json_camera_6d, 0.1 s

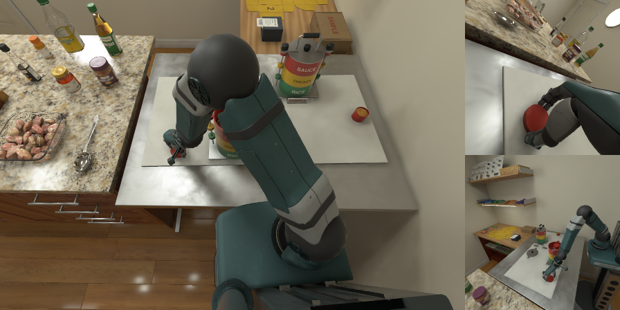R -217 -22 847, -1 47 88, -72 -62 32, 56, tips 15 10 125, 24 81 125, 6 81 126. Base. Head -4 62. Camera 764, 0 -47 -88
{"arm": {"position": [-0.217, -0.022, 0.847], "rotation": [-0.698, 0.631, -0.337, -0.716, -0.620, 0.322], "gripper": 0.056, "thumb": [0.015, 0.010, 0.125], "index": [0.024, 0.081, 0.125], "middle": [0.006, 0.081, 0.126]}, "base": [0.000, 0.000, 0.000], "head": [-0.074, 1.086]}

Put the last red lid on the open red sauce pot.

{"arm": {"position": [-0.217, -0.022, 0.847], "rotation": [-0.698, 0.631, -0.337, -0.716, -0.620, 0.322], "gripper": 0.039, "thumb": [0.015, 0.022, 0.124], "index": [0.023, 0.074, 0.125], "middle": [0.006, 0.076, 0.124]}, "base": [0.000, 0.000, 0.000], "head": [-0.074, 1.085]}
